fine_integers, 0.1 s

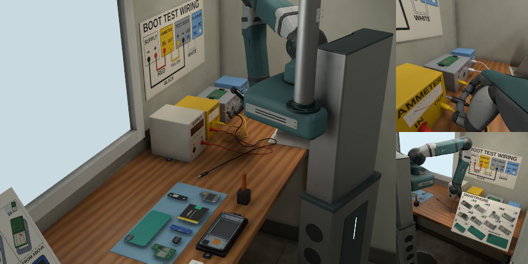R 498 -142 908, 59 30 -75, 44 -90 -1, 1, tips 18 34 106, 19 54 108, 6 45 63. Base. Camera -763 1199 1755, 66 -61 -45, -69 -72 -4
49810,-14163,90767,-27198,-6184,-10290,55,1788,3427,10627,1874,5433,10811,621,4531,6272,0,0,0

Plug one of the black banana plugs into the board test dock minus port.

52035,-19206,90718,-27691,-5487,-9855,0,1909,5017,9728,2236,3848,9737,620,4533,6289,-1,0,-2
